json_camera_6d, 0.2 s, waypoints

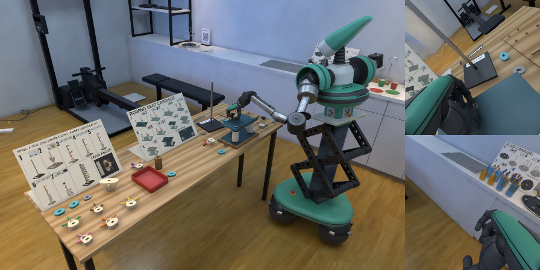R 877 -442 2359, -33 75 57, 36 -46 81, 34, tips 16 13 110, 15 80 110, 6 44 74, -10 40 66, -21 39 60. L 199 -99 1837, 0 87 49, 78 31 -55, 2, tips 17 -35 106, 18 -59 108, 6 -43 74, -10 -40 66, -21 -39 59. Base. Camera 940, 1 -87 -49
{"right": {"position": [0.877, -0.442, 2.359], "rotation": [-0.872, -0.474, 0.121, 0.363, -0.461, 0.810], "gripper": 0.034, "thumb": [0.016, 0.013, 0.110], "index": [0.015, 0.080, 0.110], "middle": [0.006, 0.044, 0.074], "ring": [-0.010, 0.040, 0.066], "little": [-0.021, 0.039, 0.060]}, "left": {"position": [0.199, -0.099, 1.837], "rotation": [0.632, -0.377, 0.678, 0.775, 0.308, -0.551], "gripper": 0.002, "thumb": [0.017, -0.035, 0.106], "index": [0.018, -0.059, 0.108], "middle": [0.006, -0.043, 0.074], "ring": [-0.010, -0.040, 0.066], "little": [-0.021, -0.039, 0.059]}, "base": [0.000, 0.000, 0.000]}

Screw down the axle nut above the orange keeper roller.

{"right": {"position": [0.877, -0.442, 2.359], "rotation": [-0.872, -0.474, 0.121, 0.363, -0.461, 0.810], "gripper": 0.034, "thumb": [0.016, 0.013, 0.110], "index": [0.015, 0.080, 0.110], "middle": [0.006, 0.044, 0.075], "ring": [-0.010, 0.040, 0.065], "little": [-0.021, 0.039, 0.059]}, "left": {"position": [0.198, -0.098, 1.838], "rotation": [0.845, -0.256, 0.469, 0.535, 0.411, -0.738], "gripper": 0.000, "thumb": [0.018, -0.043, 0.102], "index": [0.019, -0.053, 0.104], "middle": [0.006, -0.043, 0.071], "ring": [-0.010, -0.040, 0.063], "little": [-0.021, -0.039, 0.057]}, "base": [0.000, 0.000, 0.000]}
